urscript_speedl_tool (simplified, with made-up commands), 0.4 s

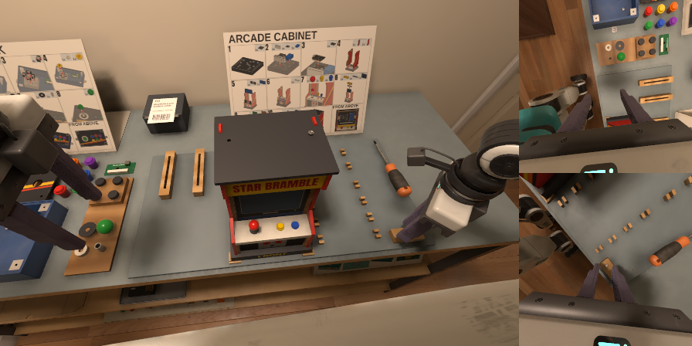R 323 484 200, 0 100 0, 63 0 77, 30. L -264 318 152, 0 100 0, -10 0 99, 70. Base. Head -8 54. Camera 546, 0 81 59, 100 0 0

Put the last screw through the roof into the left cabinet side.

right: speedl(in_tool([-0.001, 0.001, 0.014, 0.00, -0.01, -0.02]), a=5)
right: rq_move(196)
left: speedl(in_tool([0.000, 0.000, 0.000, 0.00, 0.00, 0.00]), a=5)
left: rq_move(115)
set_base([0.000, 0.000, 0.000])
set_head([0.00, 0.00])
